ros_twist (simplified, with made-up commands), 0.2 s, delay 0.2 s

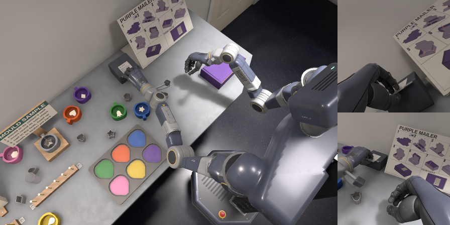R 554 -102 136, 8 43 -90, 100 -3 7, 4, tips 15 38 124, 21 56 125, 4 57 126, -13 57 121, -28 59 109. L 781 87 81, 77 -5 -64, -64 5 -77, 5, tips 15 -37 124, 21 -57 125, 4 -56 126, -13 -53 122, -28 -56 109. Base. Camera 152 457 1183, 28 -29 -92, -71 -70 1

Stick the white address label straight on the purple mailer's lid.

right_twist: {linear: {x: 0.012, y: -0.002, z: 0.001}, angular: {x: -0.12, y: -0.02, z: 0.29}}
right_gripper: {position: 0.004}
right_thumb: {thumb_x: 0.000, thumb_y: 0.000, thumb_z: 0.000}
right_index: {index_x: 0.000, index_y: 0.000, index_z: 0.000}
right_middle: {middle_x: 0.000, middle_y: 0.000, middle_z: 0.000}
right_ring: {ring_x: 0.000, ring_y: 0.000, ring_z: 0.000}
right_little: {little_x: 0.000, little_y: 0.000, little_z: 0.000}
left_twist: {linear: {x: 0.007, y: 0.001, z: 0.036}, angular: {x: 0.00, y: 0.00, z: 0.00}}
left_gripper: {position: 0.000}
left_thumb: {thumb_x: 0.000, thumb_y: 0.000, thumb_z: 0.000}
left_index: {index_x: 0.001, index_y: 0.006, index_z: -0.001}
left_middle: {middle_x: 0.000, middle_y: 0.006, middle_z: -0.003}
left_ring: {ring_x: 0.000, ring_y: 0.000, ring_z: 0.000}
left_little: {little_x: 0.000, little_y: 0.000, little_z: 0.000}
cmd_vel: {linear: {x: 0.000, y: 0.000}, angular: {z: 0.00}}
